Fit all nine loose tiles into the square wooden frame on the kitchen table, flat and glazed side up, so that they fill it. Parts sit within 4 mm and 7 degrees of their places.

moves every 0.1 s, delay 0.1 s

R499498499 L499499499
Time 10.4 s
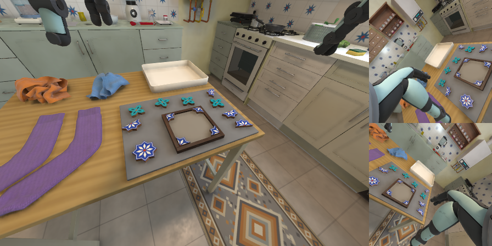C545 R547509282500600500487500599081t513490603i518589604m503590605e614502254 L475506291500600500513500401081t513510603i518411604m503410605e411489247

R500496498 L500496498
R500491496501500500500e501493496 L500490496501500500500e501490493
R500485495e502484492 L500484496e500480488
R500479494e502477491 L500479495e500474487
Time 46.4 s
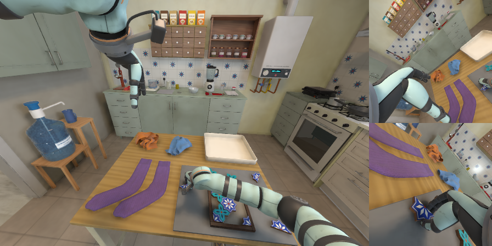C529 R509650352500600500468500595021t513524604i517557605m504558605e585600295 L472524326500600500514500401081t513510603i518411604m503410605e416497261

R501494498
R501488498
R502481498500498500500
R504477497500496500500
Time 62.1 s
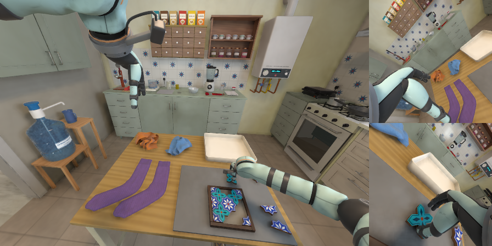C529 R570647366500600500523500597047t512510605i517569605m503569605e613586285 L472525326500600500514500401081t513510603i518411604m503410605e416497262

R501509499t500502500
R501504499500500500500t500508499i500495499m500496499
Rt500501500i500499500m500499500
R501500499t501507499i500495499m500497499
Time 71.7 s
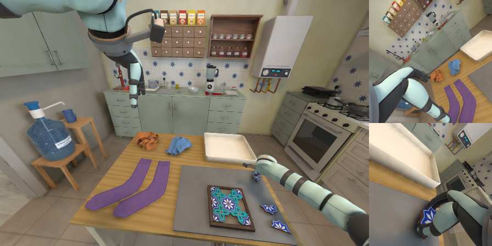C529 R605650369500600501560499580047t513511605i518570605m503570605e615590278 L472524326500600500514500401081t513510603i518411604m503410605e415497261

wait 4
R501494498
R500488498e497493507
R498482496499499501500e500491506
R494478492499497501500e503492502
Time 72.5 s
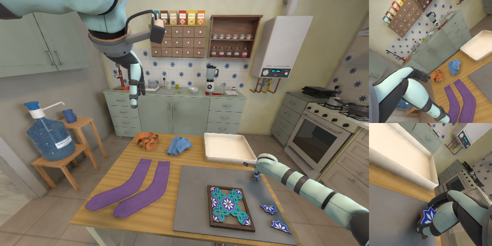C529 R604645369500600500560500580047t513511605i518570605m503570605e617588278 L472524326500600500514500401081t513510603i518411604m503410605e415497261

R486482482500493500500e507493495
R478487473500489500500
R473493467500486500500
R471499465500485500500
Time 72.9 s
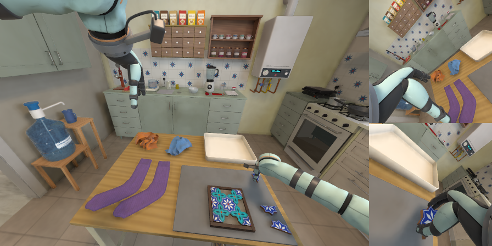C529 R595639358501600500546499589047t513511605i518570605m503570605e623583272 L472524326500600500514500401081t513510603i518411604m503410605e415497261

R470500465500485501500
R470500465499485501500
R470501465499485501500
R470501465500485501500
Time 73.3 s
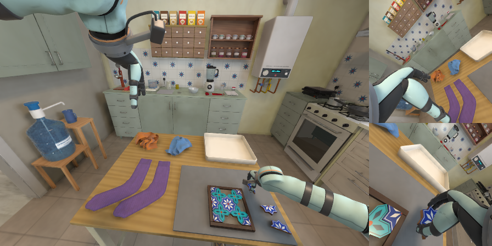C529 R581640343500600500525500597047t513511605i518570605m503570605e628581265 L472524326500600500514500401081t513510603i518411604m503410605e415497262

R470502466500485500500
R472503467500486500500
R479506474499489501500
R486507482499493501500
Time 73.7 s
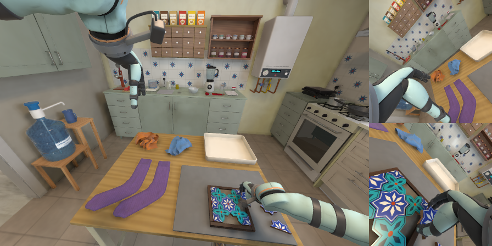C529 R569641330501600500505499600047t513511605i518570605m503570605e629582262 L472524326500600500514500401081t513510603i518411604m503410605e416497262

R493507491500496501500
R499506497
hold
hold
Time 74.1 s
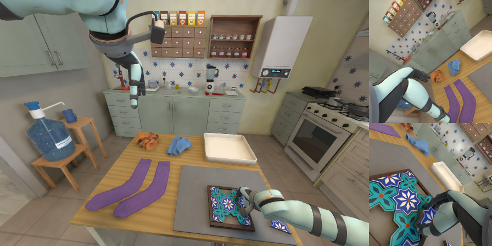C529 R567643328500600500501500600047t513511605i518570605m503570605e629584261 L472524326500600500514500401081t513510603i518411604m503410605e416497262

hold
Rt500517497
R502500499
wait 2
R503501499
R503502499
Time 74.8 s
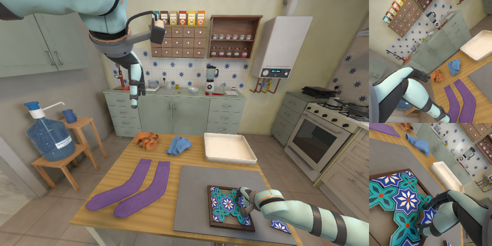C529 R567643328500600500501500600047t513511604i518570605m503570605e629584261 L472524326500600500514500401081t513510603i518411604m503410605e416497262

R502503499
R501503498
R501502498
R502502499t500513498i500491499m500496499
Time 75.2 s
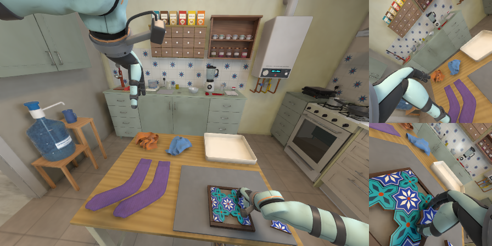C529 R567645328500600500501500600047t513511604i518570605m503570605e629585260 L472524326500600500514500401081t513510603i518411604m503410605e416497262

Rt500504500i500497500m500499500
Rt500499500i500501500m500501500
Rt500499500i500502500m500501500
Rt500499500i500502500m500502500
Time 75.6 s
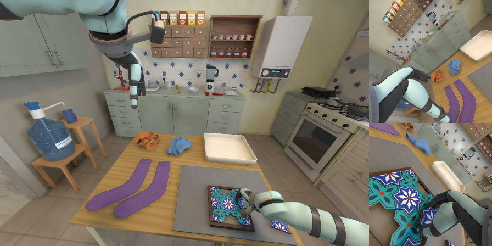C529 R567645328500600500501500600049t513509605i518571605m503570605e629585260 L472524326500600500514500401081t513510603i518411604m503410605e416497262

R501501499t500498500i500502500m500503500
Rt500494500i500505500m500506500
Rt500493500m500506500
Rt500493500i500503500m500506500
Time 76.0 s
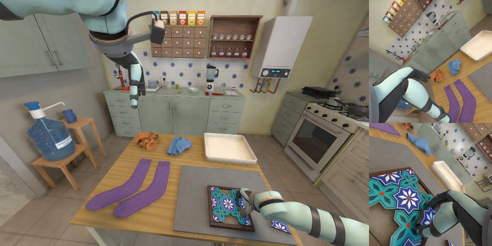C529 R567645328500600500501500600055t513507605i518575605m503574605e629585261 L472524326500600500514500401081t513510603i518411604m503410605e416497262

Rt500495500i500499500
Ri500499500m500504501
hold
Rt500502500
hold
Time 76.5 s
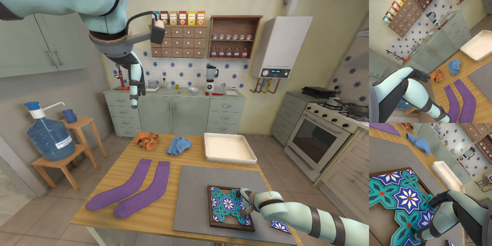C529 R567645328500600501501499600062t513502605i518576605m503578605e629585261 L472524326500600500514500401081t513510603i518411604m503410605e416497262

Rm500501500
R502500499t500502500i500497500m500499500
R503496499t500507500i500492500m500492500
R507491499t500512500i500488500m500488500
R521487498t500512500i500490500m500488500
R535486497t500505500i500495500m500495500
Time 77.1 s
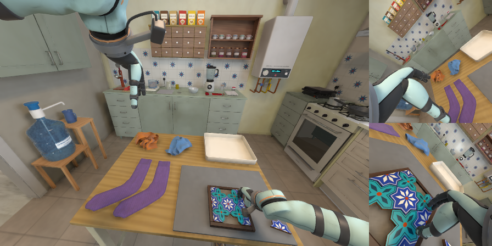C529 R571642327500600500501500600042t513512605i518565605m503568605e631580259 L472525326500600500514500401081t513510603i518411604m503410605e416497262

R545490497t500503500i500497500m500495500e511462490
R550496497t500499500m500499500
R551501497t500504499i500496499m500498499
R549505496t500501500i499500500m500498500
